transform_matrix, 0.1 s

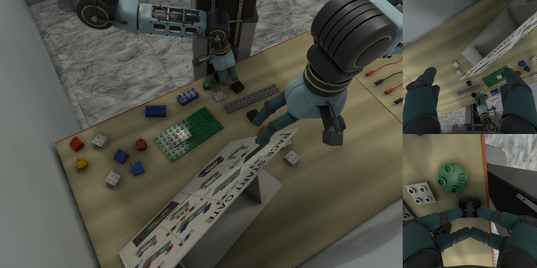R 73 -6 9, -5 17 -98, -97 -25 0, 20, tips 19 -18 109, 19 18 109, -19 6 108, -19 -6 108. L 462 61 331, 0 0 -100, -2 -100 0, 112, tips 19 66 131, 19 -66 131, -19 -66 131, -19 66 131. Base. Camera 715 -125 792, -48 3 -88, 6 100 0
right matrix: 0.248 -0.968 -0.047 0.073 -0.953 -0.252 0.168 -0.006 -0.174 0.003 -0.985 0.009; gripper: 0.020; thumb: 0.019 -0.018 0.109; index: 0.019 0.018 0.109; middle: -0.019 0.006 0.108; ring: -0.019 -0.006 0.108
left matrix: 1.000 -0.016 -0.003 0.462 -0.016 -1.000 0.002 0.061 -0.003 -0.002 -1.000 0.331; gripper: 0.112; thumb: 0.019 0.066 0.131; index: 0.019 -0.066 0.131; middle: -0.019 -0.066 0.131; ring: -0.019 0.066 0.131
base: 0.000 0.000 0.000

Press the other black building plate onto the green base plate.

right matrix: 0.087 -0.996 -0.020 0.085 -0.981 -0.089 0.173 -0.014 -0.174 0.004 -0.985 0.046; gripper: 0.005; thumb: 0.019 -0.014 0.107; index: 0.019 0.012 0.106; middle: -0.019 0.003 0.105; ring: -0.019 -0.003 0.105
left matrix: 1.000 -0.016 -0.003 0.462 -0.016 -1.000 0.003 0.061 -0.003 -0.003 -1.000 0.331
